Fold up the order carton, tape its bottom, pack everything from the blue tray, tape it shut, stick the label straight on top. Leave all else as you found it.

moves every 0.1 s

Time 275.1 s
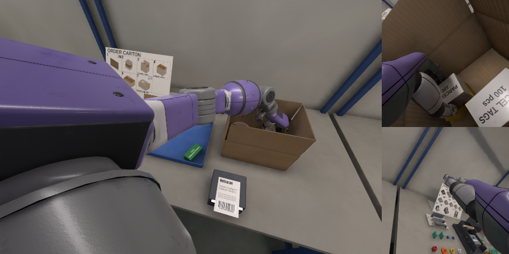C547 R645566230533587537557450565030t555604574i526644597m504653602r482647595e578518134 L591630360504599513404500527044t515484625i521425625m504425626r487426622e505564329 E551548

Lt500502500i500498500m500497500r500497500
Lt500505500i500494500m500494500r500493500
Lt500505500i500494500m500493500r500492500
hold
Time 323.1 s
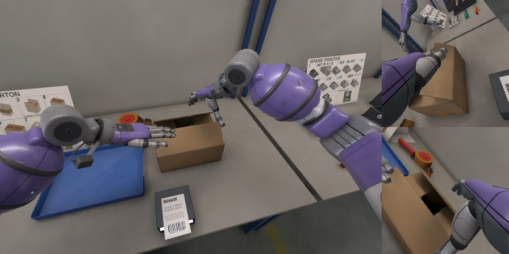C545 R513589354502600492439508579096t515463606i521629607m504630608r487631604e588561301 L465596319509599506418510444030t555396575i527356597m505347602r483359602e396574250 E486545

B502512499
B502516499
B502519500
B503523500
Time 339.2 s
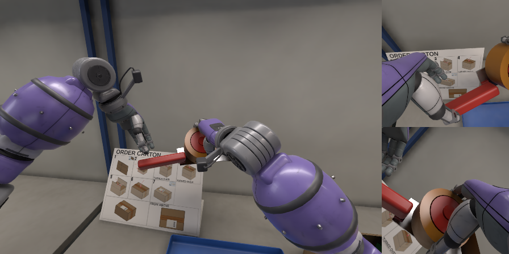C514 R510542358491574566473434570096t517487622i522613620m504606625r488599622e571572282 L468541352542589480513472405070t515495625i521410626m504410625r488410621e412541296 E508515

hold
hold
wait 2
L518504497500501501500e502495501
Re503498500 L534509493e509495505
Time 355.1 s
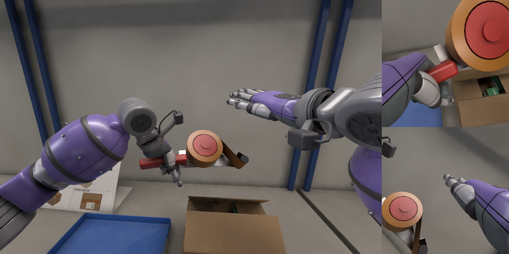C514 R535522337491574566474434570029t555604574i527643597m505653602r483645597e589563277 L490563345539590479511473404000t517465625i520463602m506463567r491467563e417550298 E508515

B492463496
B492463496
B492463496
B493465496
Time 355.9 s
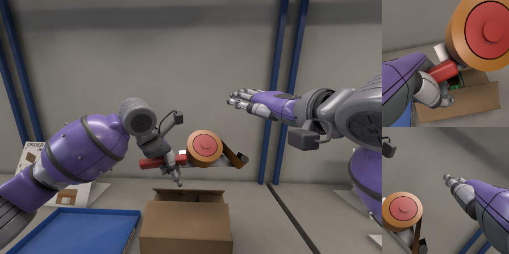C514 R535522337491574566474434570029t555604574i527643597m505653602r483645597e589563277 L490562345539590479511473404000t517465625i520463602m506463567r491467563e417550298 E508515

B494474497
B495475497
B495477498
B496479498
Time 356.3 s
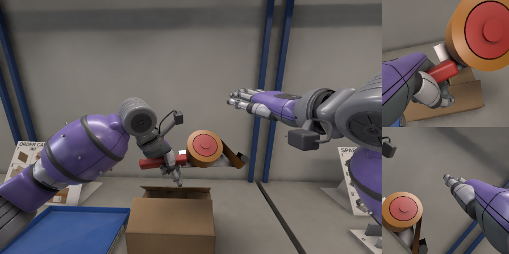C514 R535522337491574566474434570029t555604574i527643597m505653602r483645597e589563277 L490563345539590479511473404000t517465625i520463602m506463567r491467563e417550298 E508515

B496482498
B497484498
B497486498
B497489499
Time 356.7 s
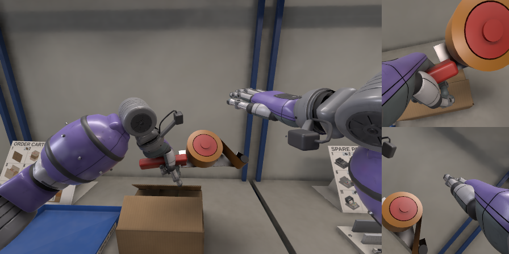C514 R535522337491574566474434570029t555604574i527643597m505653602r483645597e589563277 L490562345539590479511473404000t517465625i520463602m506463567r491467563e417550298 E508515

B498491499
B499493499
hold
B500499500
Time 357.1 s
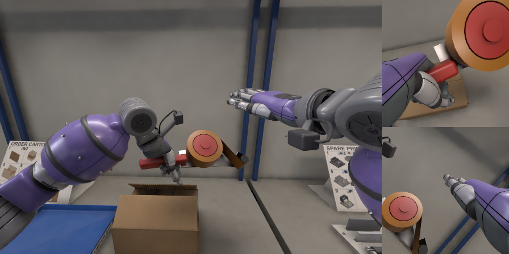C514 R535522337491574566474434570029t555604574i527643597m505653602r483645597e589563277 L490562345538590479511473404000t517465625i520463602m506463567r491467563e417550298 E508515

hold
hold
hold
hold
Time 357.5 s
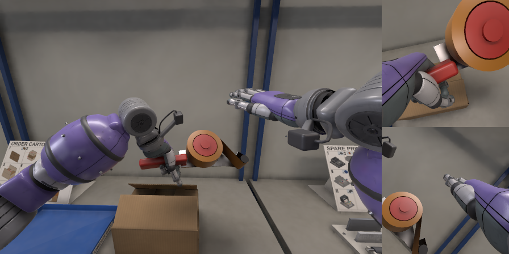C514 R535522337491574566474434570029t555604574i527643597m505653602r483645597e589563277 L490562345539590479511473404000t517465625i520463602m506463567r491467563e417550298 E508515

L500500500500500500500 E508508
E527530
E548555
E559568
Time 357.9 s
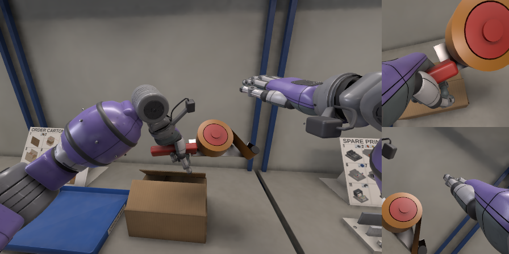C519 R544520334497574567480434572029t555604574i527643597m505653602r483645597e593561269 L501561346536590475503472404000t517465625i520463602m506463567r491467563e424548306 E513520

E550559
hold
hold
hold
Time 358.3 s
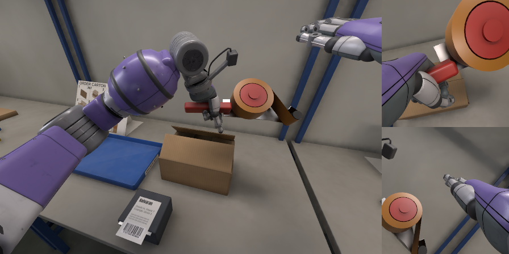C531 R562516325508574567493434575029t555604574i527643597m505653602r483645597e599556253 L521556345531590469486472405000t517465625i520463602m506463567r491467563e439543319 E523532

hold
hold
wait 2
R480510488498499502500 L489479511506505507500
R461520478496498504500 L478461522512509514500
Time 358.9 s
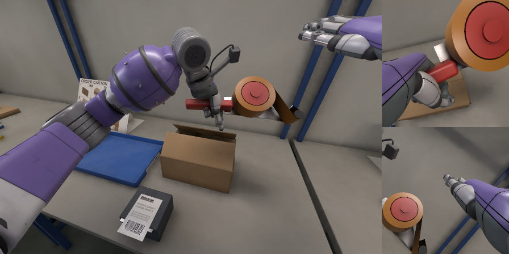C531 R559517323508575566494435575029t555604574i527643597m505653602r483645597e598557253 L519553347526592471484474405000t517465625i520463602m506463567r491467563e440540319 E523532

R453523484495498505500 L479455525514511517500m499496496e507457502
R455523496494498505500 L485462522514511518500e509458500
R454530503493498504500 L492466521515512519500m499496496e512462498
R455536505493498504500 L498472518515512519500
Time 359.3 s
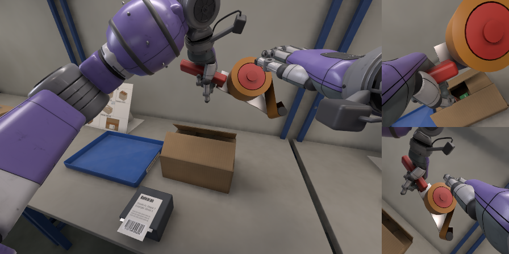C531 R539528320500581559496441580029t555604574i527643597m505653602r483645597e589561261 L511537358495599489473488404000t517465625i520463602m505463568r491467563e444523320 E523532

R457541506494497504500 L504477515515512519500m500497495
R458546508494497503500 L507481514516512520500m501497494
R461545516495498502500e485514503 L511484512516512519500
R464545524495498501500e489508503 L514487510515512519500
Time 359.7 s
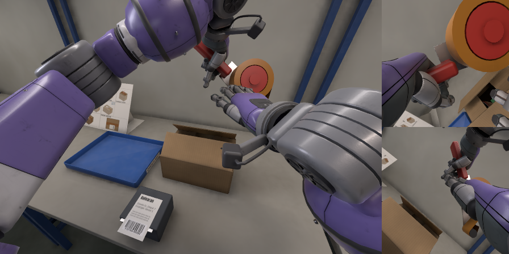C531 R521548324495585552496448585029t555604574i527643597m505653602r483645597e579569263 L513528365465593515458499409000t517465625i520463602m505463567r491467563e453514319 E523532

R472544524495498501500e488512500 L518492508515512519500
R478544522496498500500e488516496 L522496507515512518500
R483543529496498499500 L527500505515512519500
R487540538497498499500 L531504502514512519500
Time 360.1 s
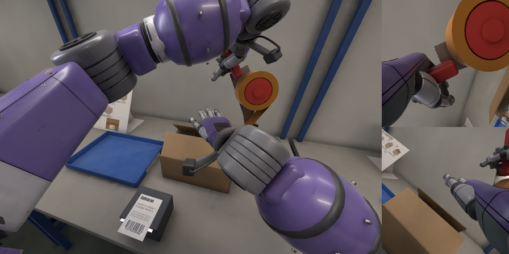C531 R510567335494589546493454589029t555604574i527643597m505653602r483645597e574574263 L521526369445572542442503418000t517465625i520463602m505463567r491467563e463511317 E523532

R492538545498498499500 L537511500514512519500
R497535548498498499500 L542516498514512518500
R502530544499498499500 L547522495513512517500
R504529538 L548525492512511515500
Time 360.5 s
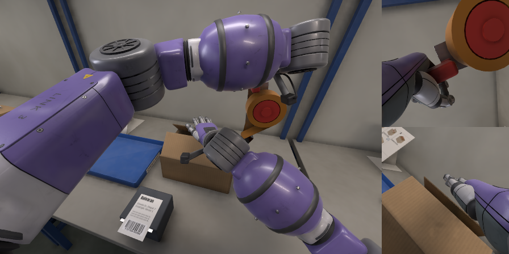C531 R508582354495591542490458590029t555604574i527643597m505653602r483645597e567576265 L539532369437543565428499431000t517465625i520463602m505463567r491467563e478514314 E523532

R504529525500499500500e495502501 L531516494507506509500
R502530513e497506498 L511504497
R501531506501500500500e498510494
R500532502 L498498499499501498500
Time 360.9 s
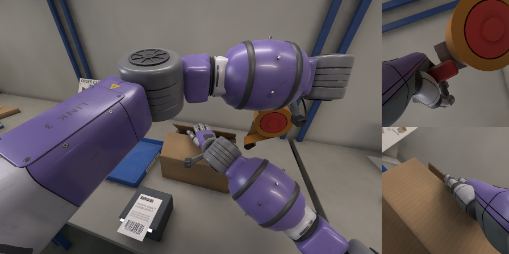C531 R509595361494591542488458590030t555604574i527645595m505653602r483645597e565578265 L547535368437533571425497434000t517465625i520463602m505463567r491467563e485516312 E523532

R502535500
R502536500 L500500501499500498500
R502536500t501499502
R501534500i499497503
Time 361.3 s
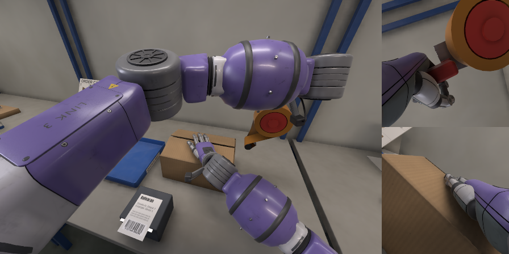C531 R509608361494590543489456589029t554605573i527646594m505653601r483645597e563584261 L547535368438533571424498435000t517465625i520463602m505463567r491467563e484517313 E523532

R501524499t502498502i499496504m500501500
Rt502498502i499496504m500500501
R502511500t503498502i499497504m500499502
Rt504497502m500498503r499498503
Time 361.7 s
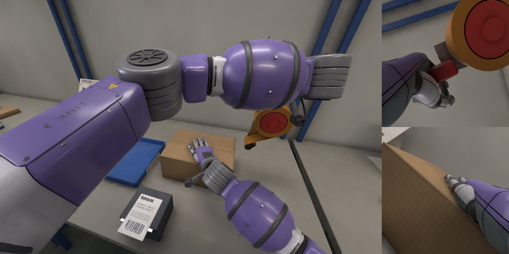C531 R508612362493589544489455589030t554605574i527644595m505656599r483646595e562585260 L547535368438533571424498435000t517465625i520463602m505463567r491467563e484517313 E523532

Rr499497503 L500499500499500499500
Rt501498502i499496505m500498502r500497504
Rt504497502m500497503 Le500505501
Rt503498502r500497504 Le500520504
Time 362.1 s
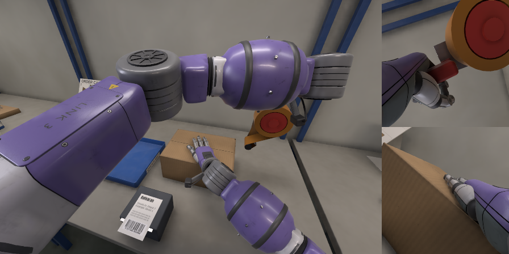C531 R508612362493589545489455589030t555604575i527644596m504655601r482646596e562586260 L547535368438534571424498435000t517465625i520463602m505463567r491467563e484518313 E523532

Rt504497501r500497504 Le502529504
Rt505497501m500497503r500497503 Le504532502
Rt504498501m500498501r500496504 Le506531500
Rt505498501m500497502r500497502 L500502501e508532498
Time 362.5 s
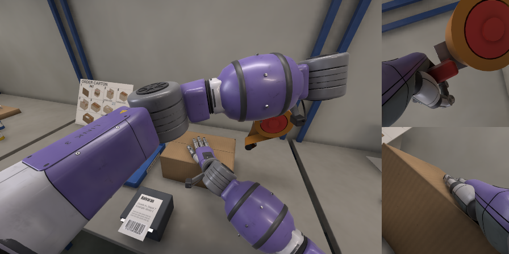C531 R508612362493589545489454588030t556603575i527643597m504654602r482645598e562586260 L547536368438534571424498435000t517465625i520463602m505463567r491467563e486531314 E523532

Rt503499500m500498501 Le509530496
Rm500497502r500498501 Le510528493
Rm500497501r501498501 Le512529491
Rt500499501m501499499 Le514527488
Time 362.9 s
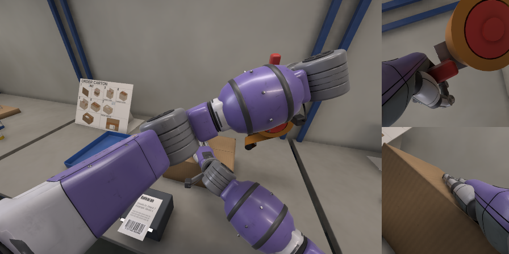C531 R508611362493589545489454588031t557603574i526644597m504654602r482645597e562586260 L547535368438534571424498435000t517465625i520463602m505463567r491467563e490543311 E523532

Rm501500498r501495503 L500500501e512522489
Rt500499501i500497503m501498499r501497502 Le507511493
Rm500497501r500498501
Rt500499501i499496504m500498501r500499500
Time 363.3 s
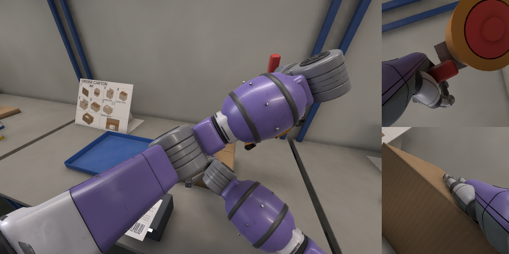C531 R508612362493589544489455589030t556604574i527644596m505653599r482645595e562585260 L547535368438534571424498435000t517465625i520463602m505463567r491467563e493550308 E523532

R502511499m500499502r500500499
Rr500496505
Rm500498503 L502510500499500501500e497501501
Ri499495505m500498503r500496506 L505528499500502504500e493505503
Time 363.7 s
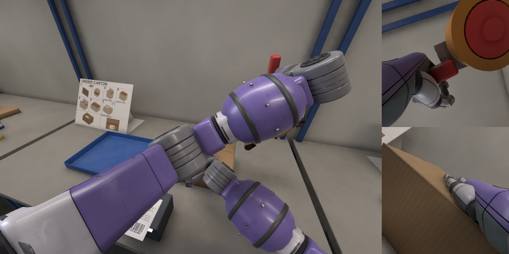C531 R509612362492589544489455589030t555604574i527644596m505654599r482645595e562585260 L547537368438533571424497435000t517465625i520463602m505463567r491467563e493550308 E523532

Rt500499502m500498504 L508540499500503506500e491508503
Ri499495506r500496506 L508543499500503507500e495511500
Rt501499502i499496505m500498504r500497504 L506540499500502506500e498514497
Ri499495506m500495506r500495505 L503534501500502505500
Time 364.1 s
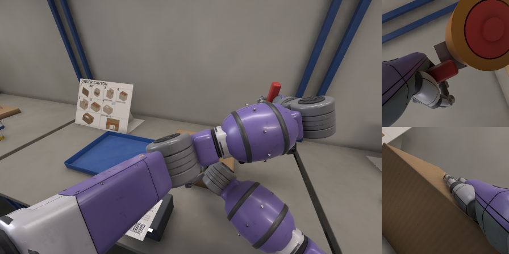C531 R508612362493589545489455589030t555604574i527644596m504654600r482646597e562586260 L550554367437525574423490437000t517465625i520463602m505463567r491467563e491555309 E523532

Rm500497504 L497523504499502504500
Rt501499501r501495505 L489510508499501502500
Rr501496505 L484500511499500501500
Rm500497504 L482498512
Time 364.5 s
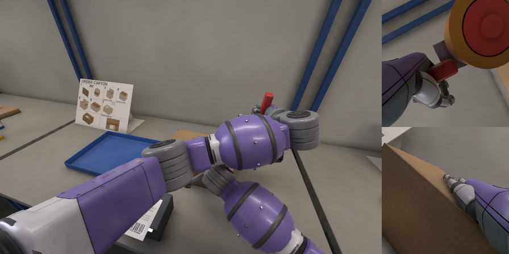C531 R508612362493589545489455588030t556604575i526644597m504654601r482645597e562586260 L547560370437522575422486439000t517465625i520463602m506463567r491467563e487558309 E523532

Rr501495506 L482498513500500501500m500496496
L482499513500500502500
Ri500495505m500498503r502495505 L485499510m499497495
hold
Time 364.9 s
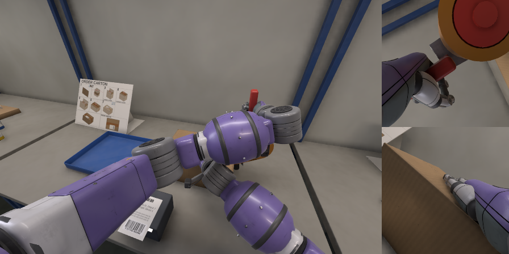C531 R508612362493589545489454588030t556604575i526643597m504654602r482645597e561586260 L540559374437522574422487438000t517465625i520462602m506463569r491467566e481559312 E523532

Rm500498502 Lm498498493
Rm500497503 Lt502483495m498498492
Rt500500501r501495506
hold
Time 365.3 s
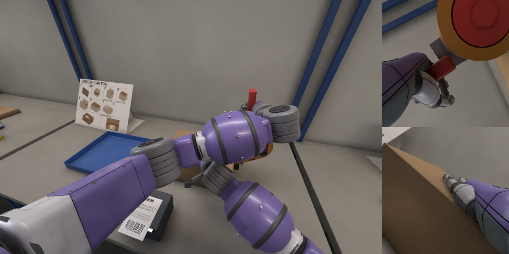C531 R508612362493589545489455588030t557604574i526643597m504654601r482645597e561586260 L540559374437522574422487438000t517465625i520462602m505463568r491467566e481559312 E523532

Rm501497503
Rt500499501m501496504
hold
Rt499500501i500496505r502495505 L497495502
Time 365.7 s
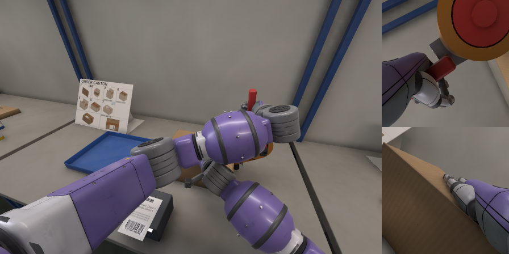C531 R508612362493589545489454588030t556603574i527643597m505654601r483645598e561586260 L540559374437522574422487438000t517465625i520462602m505463568r491467566e481559312 E523532

Rt499500501 L495487503
L494480503500501502500
Rt498500501 L495479504500501501500
Ri500496504 L494483504499500500500
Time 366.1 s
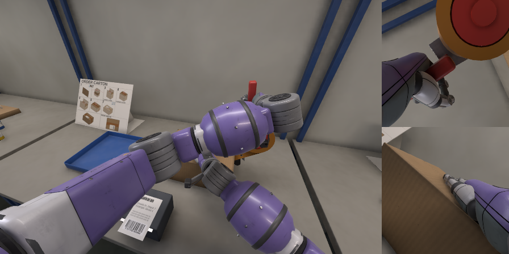C531 R508612362493589545489454588030t556604574i527644597m504654601r482645597e561586260 L539552375438524574422488438000t517465625i520462602m505463568r491467566e480556313 E523532

Rt498500501 L491485503499500499500
L487487502498501497500
Rm500496505r501495506 L485490502498501496500
Ri500496505 L484494504498500495500e485498506
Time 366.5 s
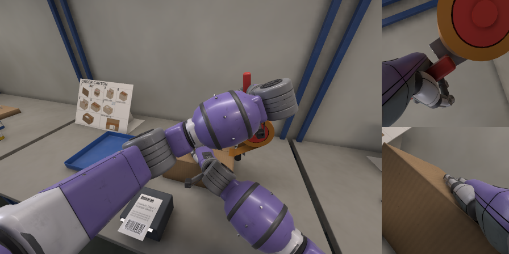C531 R508612362493589545489455588030t555604574i527644597m505654601r482645597e562586260 L534547375440531574421493439000t517465625i520462602m505463568r491467566e477555315 E523532

L484498505497500495500
Rr501495505 L483499506497500494500
Rt500500501i500497503r501496505 L482502506497500494500
Ri500497503r501495505 L482502506498500494500
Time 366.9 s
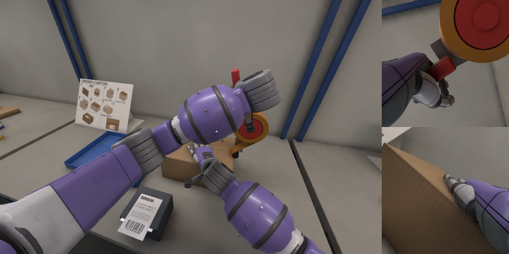C531 R508611362493589545489454588030t556604574i527644597m504654602r482645597e562586260 L528547376444540572421500439000t517465625i520463602m504464568r491467565e471556316 E523532

Rr501496504 L482503506497500493500
Rt500499501i500495504r501496504 L481506507497500493500
Rt500500501r502495505 L479508507497500492500
L479511507497500492500m502496497
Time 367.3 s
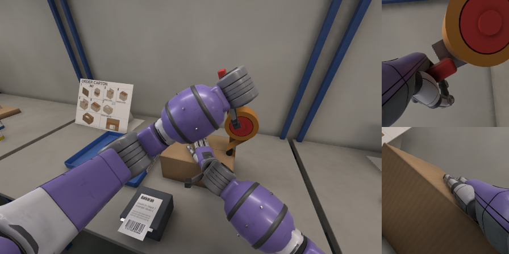C531 R508611362493589545489455588030t556604574i526643596m504654601r482645597e562586260 L520549379450550571421508439000t516465625i520463602m504463567r491467563e463559317 E523532

Ri501497504 L478511508497500492500m503495498
Rt500499501 L479512508497500492500m503495498
Rt499500501 L479512508497500492500
Ri500495505r501495506 L478512508497500492500m501497495
